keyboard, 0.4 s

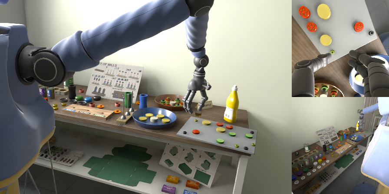R 289 476 1261, -2 100 1, -86 -1 -51, 50, tips 0 -37 177, 15 36 178, -15 36 179. Base. Camera 577, 1 32 95, 100 -5 0

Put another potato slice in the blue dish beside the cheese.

> d63 f21 s6 e14 x1
